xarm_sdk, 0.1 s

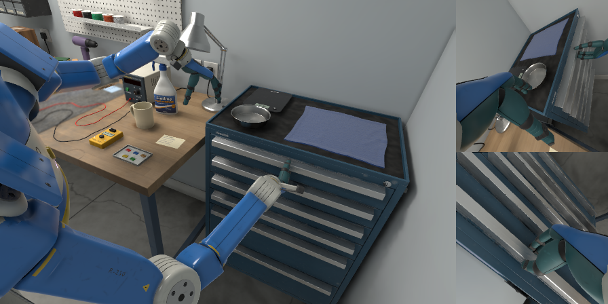R 767 -23 59, 78 58 26, 21 15 -97, 12, tips 15 32 125, 22 62 127, 4 56 127. L 569 232 224, 0 0 -100, -100 0 0, 96, tips 15 12 123, 21 -106 124, 4 -106 125. Camera 255 -526 591, 40 71 -58, 89 -46 5
right.set_servo_cartesian([767.1, -23.3, 58.5, -75.1, -0.3, -53.5])
right.set_gripper_position(108)
right.move_thumb(15.3, 32.1, 124.6)
right.move_index(21.6, 62.1, 126.9)
right.move_middle(4.1, 56.5, 127.1)
left.set_servo_cartesian([569.1, 231.8, 224.0, 179.7, -0.2, -89.9])
left.set_gripper_position(850)
left.move_thumb(15.1, 11.9, 123.1)
left.move_index(21.2, -105.6, 124.3)
left.move_middle(4.1, -106.2, 125.3)

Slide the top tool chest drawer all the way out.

right.set_servo_cartesian([741.0, -43.9, 58.6, -75.2, -0.3, -53.5])
right.set_gripper_position(0)
right.move_thumb(18.3, 65.1, 110.6)
right.move_index(19.6, 34.1, 114.9)
right.move_middle(5.1, 43.5, 119.1)
left.set_servo_cartesian([567.4, 231.3, 225.2, 179.9, 0.0, -90.0])
